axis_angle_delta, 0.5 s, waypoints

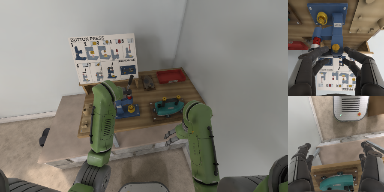R 335 -197 98, 0 0 -100, 0 100 0, 126, tips 18 -74 147, 18 74 147, -18 74 147, -18 -74 147. L 561 139 213, 66 7 -74, -11 99 -1, 38, tips 19 27 147, 18 -27 147, -18 -27 147, -18 26 146. Base. Camera 110 -2 705, 66 -2 -75, -3 -100 0

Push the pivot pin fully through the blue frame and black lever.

right position: -0.1 0.0 0.0; rotation: -0.11 -0.99 -0.02 0.1
left position: -7.9 -1.2 4.4; rotation: 0.97 0.24 0.00 0.4; gripper: 5.0; thumb: 0.0 0.5 0.0; index: 0.0 -0.6 0.0; middle: 0.0 -0.6 0.0; ring: 0.0 0.6 0.0
base: 0.0 0.0 0.0
